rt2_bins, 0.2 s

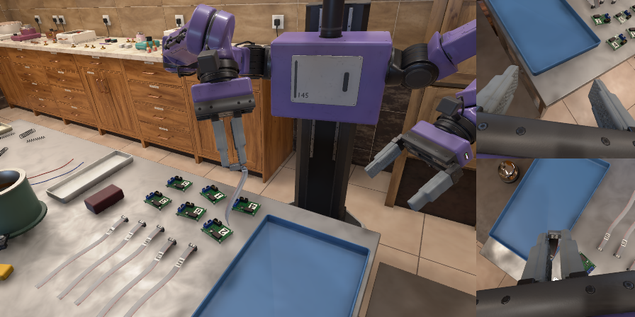R 666 -78 1010, 48 31 -82, 50 -86 -3, 17. L 546 176 921, 52 -61 -60, -76 -65 1, 94. Camera 1044 91 1263, -78 -33 -52, -35 93 -7

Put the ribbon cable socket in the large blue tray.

0 143 145 128 136 115 151 255 124 138 130 130 129 132 0
